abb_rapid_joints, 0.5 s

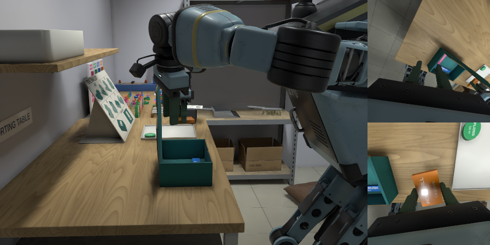R joints 123 55 -108 112 90 -77 44, 466 -273 117, 0 1 -100, 21 -98 -1, 55. L joints 122 53 -86 104 -75 88 -107, 497 236 247, 1 -24 -97, 37 -90 23, 36. Torso joints 418. Base. Camera 476 1060 439, -1 -97 -25, -100 1 -1
T_ROB_R: MoveAbsJ [123.1,54.8,-107.8,111.8,90.1,-77.4,44.3], vmax, fine, tool0;
T_ROB_R: g_MoveTo 54.8;
T_ROB_L: MoveAbsJ [122.2,53.5,-85.5,103.6,-75.5,87.5,-107.2], vmax, fine, tool0;
T_ROB_L: g_MoveTo 35.5;
Set_torso [418.3];
Set_base [0.0,0.0,0.0];

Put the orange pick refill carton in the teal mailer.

T_ROB_R: MoveAbsJ [121.2,33.4,-104.8,108.2,91.4,-76.6,73.0], vmax, fine, tool0;
T_ROB_R: g_MoveTo 52.6;
T_ROB_L: MoveAbsJ [122.3,53.6,-85.5,103.7,-75.4,87.5,-107.2], vmax, fine, tool0;
Set_base [0.0,-0.1,0.0];
